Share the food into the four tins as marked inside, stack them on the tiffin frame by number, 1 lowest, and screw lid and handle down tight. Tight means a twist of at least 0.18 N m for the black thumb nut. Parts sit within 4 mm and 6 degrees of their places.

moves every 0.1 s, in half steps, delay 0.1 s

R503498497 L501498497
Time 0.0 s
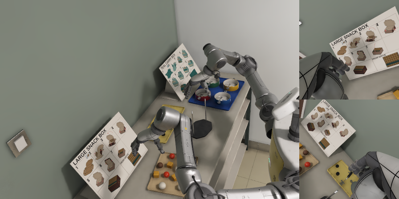C534 R534721564500600500401500517104t509490633i525612635m507613635r489613631e615712611 L464724475500600500598500483104t509510633i525388635m507387635r489387631e509705388

R503490497
R501476497
R501468497
R501470497
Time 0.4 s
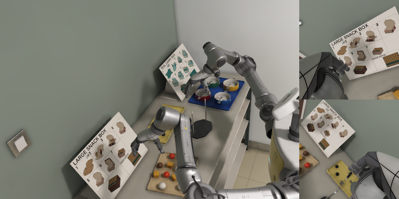C534 R534717564500600500401500517104t509490633i525612635m507613635r489613631e612712611 L464724475500600500598500483104t509510633i525388635m507387635r489387631e509705388

R504478498
hold
R503496497
hold
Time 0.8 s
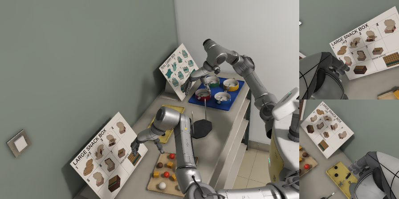C534 R534715564500600500401500517104t509490633i525612635m507613635r489613631e611711611 L464724475500600500598500483104t509510633i525388635m506387635r489387631e509705388

hold
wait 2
R503496497
hold
L503498497
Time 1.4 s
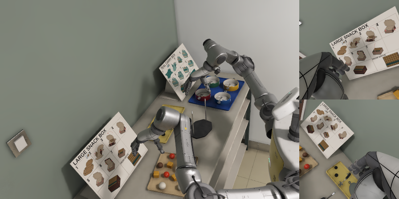C534 R534714564500600500401500517104t509490633i525612635m507613635r489613631e610711610 L464724475500600500598500483104t509510633i525388635m506387635r489387631e509705388

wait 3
Ri498500500m499491500r500498500
Ri496500500m498468493r499474500
Ri493500500m499444471r499442481
Ri494500499m501449453r500437454
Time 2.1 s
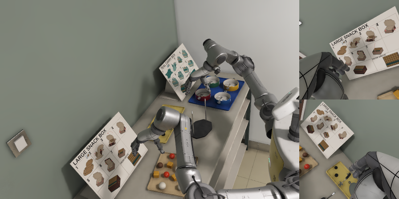C534 R534714564500600500401500517095t509490633i522612635m505590632r488596632e610711610 L464724475500600500598500483104t509510633i525388635m506387635r489387631e509705388

Rm502470455r501462446
Ri498502499r502487464
Rm500498490
Rm500499497r501500493
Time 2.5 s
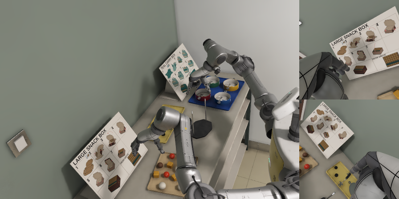C534 R534714564500600500401500517072t509490633i517609635m506548582r489543577e610711610 L464724475500600500598500483104t509510633i525388635m506387635r489387631e509705388

Ri500503499 B500500498
B502500489
B505499473
R502498499 B509498456
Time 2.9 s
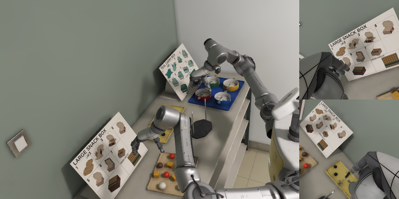C534 R537714567500600500402500521072t509490633i516610635m506547580r490544571e615711611 L464724481500600500598500479104t509510633i525388635m506387635r489387631e505705393

B511497443
B512497434
B512497432
B512497436
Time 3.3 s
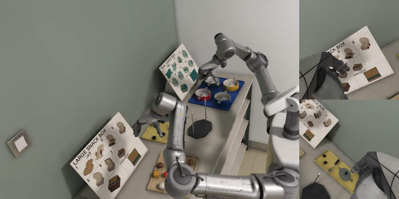C534 R554715585500600500407500538072t509490633i516610635m506547580r490544571e639711614 L467725514500600500592500462104t509510633i525388635m507387635r489387631e492705419

B510498445
B508499458
B504499476
hold
